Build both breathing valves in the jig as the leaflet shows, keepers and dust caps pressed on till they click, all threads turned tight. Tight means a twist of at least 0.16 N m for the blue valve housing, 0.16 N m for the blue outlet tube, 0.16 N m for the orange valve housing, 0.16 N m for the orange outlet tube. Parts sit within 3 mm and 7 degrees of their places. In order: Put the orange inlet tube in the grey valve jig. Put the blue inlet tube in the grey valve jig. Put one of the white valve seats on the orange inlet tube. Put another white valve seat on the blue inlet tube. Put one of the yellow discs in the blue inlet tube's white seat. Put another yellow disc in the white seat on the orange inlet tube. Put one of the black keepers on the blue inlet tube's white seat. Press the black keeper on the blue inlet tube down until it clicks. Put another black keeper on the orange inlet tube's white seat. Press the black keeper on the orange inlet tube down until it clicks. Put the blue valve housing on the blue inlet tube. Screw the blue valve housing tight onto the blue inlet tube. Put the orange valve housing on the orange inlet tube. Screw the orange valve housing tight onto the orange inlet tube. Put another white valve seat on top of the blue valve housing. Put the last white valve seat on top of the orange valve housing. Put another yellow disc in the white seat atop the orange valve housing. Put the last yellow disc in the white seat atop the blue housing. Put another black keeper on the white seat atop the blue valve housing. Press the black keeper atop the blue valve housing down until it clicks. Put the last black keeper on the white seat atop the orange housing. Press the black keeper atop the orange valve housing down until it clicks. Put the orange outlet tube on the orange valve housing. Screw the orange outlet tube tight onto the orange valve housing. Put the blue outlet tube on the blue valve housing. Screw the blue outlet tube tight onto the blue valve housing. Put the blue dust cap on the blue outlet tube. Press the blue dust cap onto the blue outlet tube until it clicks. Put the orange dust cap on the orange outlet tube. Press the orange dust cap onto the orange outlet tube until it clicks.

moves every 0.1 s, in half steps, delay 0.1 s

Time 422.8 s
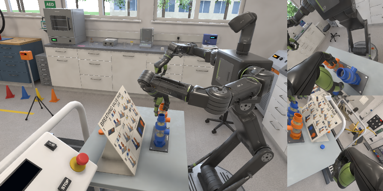C525 R531613564500600500413500451000t518542603i520552606m506544562r490543555l478542550e598576636 L522615458500600500435500424062t515491625i523415626m506415625r490460566l479461559e568576408

Rt500496501i500503501m500501498r500501498l500501498 L503432500
Ri497504502m500500501r500500501l501500501 L504458499
Rm500499504r500499503l501499503
Rt501510494i501490494m500499506r500498505l501498504
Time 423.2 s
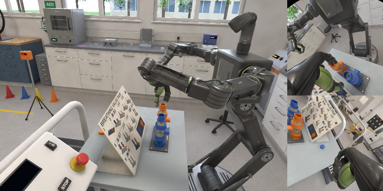C525 R531613565500600500413500451000t518538604i520555607m506545562r490543556l478542550e599576636 L522605459500600500435500424062t515491625i523415626m506415625r490460566l479461559e567572408

Rt503521486i504481485r500499503
Rt504524482i506479481m500500501r499500500l500500501
Rt504519487i505483487m500500497r500501497l500501498 B497496502
Rt503514490i504486490 B493489505
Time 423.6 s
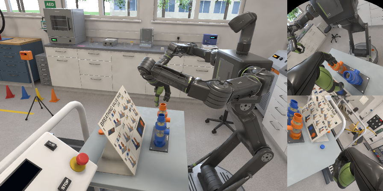C525 R531613564500600500413500451000t518542603i519552605m506544566r490542558l478541553e599576636 L522605458500600500435500424062t515491625i523415626m506415625r490460566l479461559e568572409

Rt502510493i503490493l500501498 B488481509
Rt501505496i502494496m500501497r500501498l500501498 B483473513
Rt500501499i501499499r499501498 B479466516
Rt500496501i500503501m500501497r499501498l500501498 B475461519
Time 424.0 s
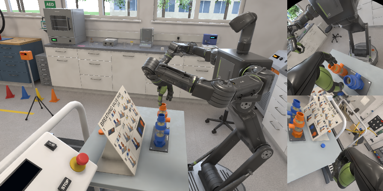C525 R534613570500600500414500449000t518542603i522552605m506545561r490543555l478542550e600576646 L529606464500600500438500422062t515491625i523415626m506415625r490460566l479461559e578572417

Ri497504502m500500501r500500501l501499501 B472456521
Rt500497501m500499504r500499503l501498503 B469451524
Rt501510494i501490494m500499506r500498505l501498505 B467447526
Rt503521486i504480485r500499503l501499503 B465444527
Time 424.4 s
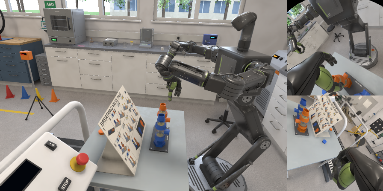C525 R541613584500600500418500443000t518538604i519555607m506544563r490543556l478541551e602576665 L544606478500600500443500418062t515491625i523415626m506415625r490460566l479461559e596572435

Rt504524482i506479481m500500501r500500501l500500501 B464442528
Rt504519487i505483487m500500497r500501497l500501498 B464441528
Rt503514490i504486490 B464441528
Rt502510493i503490493l500501498 B464442528
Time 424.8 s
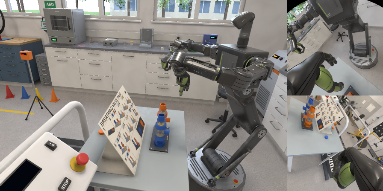C525 R549613603500600500423500436000t518542603i519552606m507544564r490543557l478541552e602576688 L560605497500600500450500413062t515491625i523415626m506415625r490460566l479461559e615572459

Rt501506496i502494496m500501497r500501498l500501498 B465445527
Rt500501499i501499499r500501498 B467448525
Rt500496501i500503501r500501498l500501498 L502498496501500502500 B470452523
Rt499496501i497504502m500500502r500500501l501500501 B473457521
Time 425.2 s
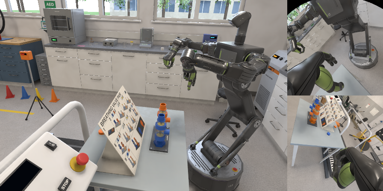C525 R554613620500600500428500430000t518541603i522552606m507545560r490544554l478542549e600576709 L574605516500600500457500410062t515491625i523415626m506415625r490460566l479461559e632572482

Rm500499504r500499503l501499503 B476462519
Rt501510494i501490494m500499506r500498505l501498504 B479468516
Rt504521486i505480485r500499503 L503500497 B484475512
Rt505524482i506479481m500500501r499500500l500500501 B489482508
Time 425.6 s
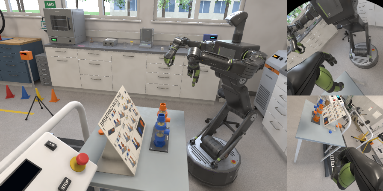C525 R557613632500600500432500426000t517541603i519552605m507544565r490542558l478541552e598576721 L582605529500600500462500407062t515491625i523415626m506415625r490460566l479461559e641572496

Rt504519487i505483487m500500497r500501497l500501498 B493490505
Rt503515490i504487490 B498496503
Rt502510493i503490493m500500497 B503496504
Rt501506496i502494496m500501497r500501498l500501498 B507492508
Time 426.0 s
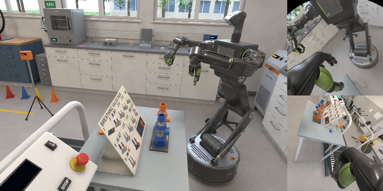C525 R557613635500600500433500425000t517542603i519552606m507544563r490543556l478542551e596576724 L584605532500600500464500407062t515491625i523415626m506415625r490460566l479461559e643572499

Rt500501499i501499499r499501498 B510487513
Rt500496502i500503502m500501498r499501498l500501498 L499496508 B514482518
Rt499496501i497504502m500500501r500500501l501499501 B519477523
Rt500497501m500499504r500499503l501498503 B523472528
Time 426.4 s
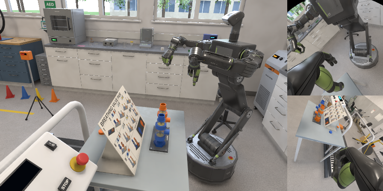C525 R550613633500600500437500422000t517540604i521553607m507545560r490544554l478543549e583576724 L581605531500600500468500405062t515491625i523415626m506415625r490460566l479461559e640572502

Rt501506496i501494496m500499506r500498505l501498505 B526468532
Rt503518489i504483488 B529465537
Rt505525481i505477480m500500501r500500501l501500501 B533462541
Rt504521485i504482485m500500497r500501497l500501498 B536458544
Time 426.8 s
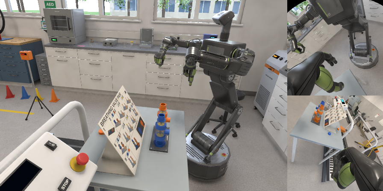C525 R531613627500600500445500416000t517541603i520552605m507544566r490542559l478541554e554576721 L573605530500600500478500402062t515491625i523415626m506415625r490460566l479461559e635572507

Rt504516489i504485489r500501497 B538455547
Rt503512492i503489492m500500497l500501498 B541453550
Rt502508495i502492495m500501497r500501498l500501498 B543450552
Rt501503498i501497498r500501498 B545448554
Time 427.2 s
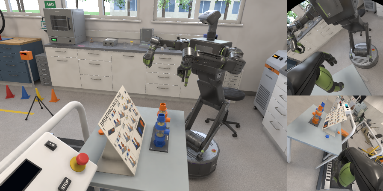C525 R507613617500600500458500409000t517542603i519552606m507544562r490543556l478542551e514576712 L563605526500600500492500400062t515491625i523415626m506415625r490460566l479461559e627572513

Rt501498500i501501500m500501497r500501498l500501498 B546447556
Rt500496501i500503501m500501500l500500499 B547447557
Rm500500503r500499502l501499502 B547446557
Rt500499501i500501501m500499506r500498504l501498504 B547446557
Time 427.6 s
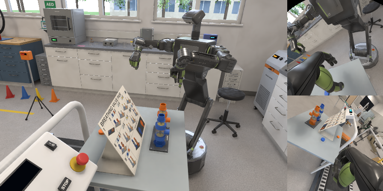C525 R481613600500600500474500403000t517539604i520554606m507546560r490544554l477543549e472576695 L552605520500600500510500400062t515491625i523415626m506415625r490460566l479461559e618572518

Rt502512493i502489493m500499506r500498505l501498504 B547446557
Rt504522485i505480485m500499503r500499502 B547446557
Rt504523482i505480482m500500499r500501499l500501500 B546448555
Rt504518487i505483487m500500497r500501497l500501498 B544449554
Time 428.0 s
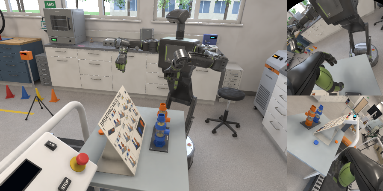C525 R458613578500600500492500400000t517542603i519552605m507544566r490542559l478540553e433576670 L542605512500600500527500404062t515491625i523415626m506415625r490460566l479461559e607572522

Rt503514490i504487490 B542451551
Rt502510494i503491494m500500497r500501498l500501498 B540454549
Rt501505496i502495496r500501498l500501498 B537457545
Rt500500499i501499499m500501497r499501498l500501498 B534459542
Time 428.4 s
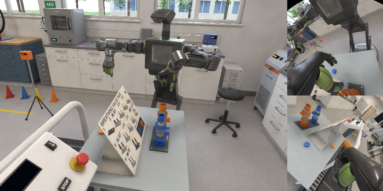C525 R441613556500600500507500400000t517542603i519552606m507544562r490543556l478542551e403576644 L534605504500600500541500409062t515491625i523415626m506415625r490460566l479461559e598572523

Rt500496501i500503501r499501498l500501498 B531463539
Ri499503502m500501501r500500501l501500501 B528467535
Rt500498501i499501501m500499504r500499503l501498503 B525470531
Rt502511494i502489494m500499506r500498505l501498504 B521474526
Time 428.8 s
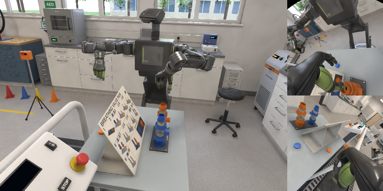C525 R431613538500600500518500402000t517539604i520554607m507545561r490544555l478543550e384576622 L529605497500600500552500414062t515491625i523415626m506415625r490460566l479461559e591572524

Rt504521485i504480484m500499504r500499503 B517480521
Rt505523483i506480483m499500500r500500499l501500500 B513485516
Rt504518487i505484487m500500497l500501498 B509489511
Rt503514490i504487490 B505494506
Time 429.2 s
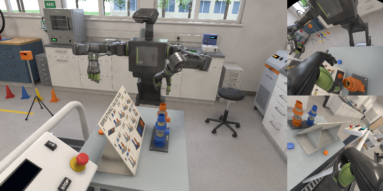C525 R427613528500600500524500403000t518542603i519552606m506544565r490542558l478541552e375576611 L527605492500600500557500418062t515491625i523415626m506415625r490460566l479461559e588572523

Rt502510493i503491493m500500497r500501498l500501498
Rt501505496i502495496m500501497r500501498l500501498
Rt500500499i501499499r500501498
Rt500496502i500504502m500501498r500501498
